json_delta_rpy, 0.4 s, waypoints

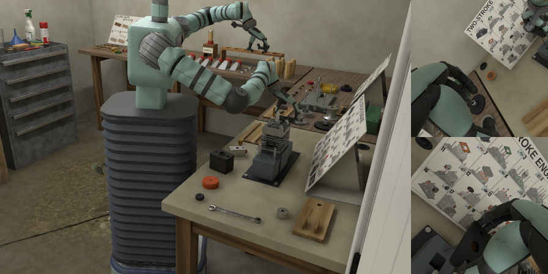R 526 -60 171, 0 0 -100, 90 -43 0, 62, tips 13 2 105, 17 76 105, 3 77 105. L 418 220 364, 0 -1 -100, -91 42 0, 25, tips 14 -14 91, 13 -65 92, 5 -37 62. Base. Camera 257 -1465 694, -3 91 -41, 100 5 3

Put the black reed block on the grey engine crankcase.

{"right": {"position": {"x": -0.6, "y": -0.6, "z": -19.2}, "grip": 0.58, "thumb": {"thumb_x": 0.3, "thumb_y": 10.8, "thumb_z": 0.2}, "index": {"index_x": -0.3, "index_y": -8.7, "index_z": 0.2}, "middle": {"middle_x": 0.1, "middle_y": -2.8, "middle_z": 0.2}}, "left": {"position": {"x": 0.0, "y": 0.1, "z": 0.1}, "thumb": {"thumb_x": 0.1, "thumb_y": 0.0, "thumb_z": 0.4}, "index": {"index_x": 0.0, "index_y": -0.1, "index_z": 0.0}, "middle": {"middle_x": 0.0, "middle_y": 0.5, "middle_z": -0.6}}}
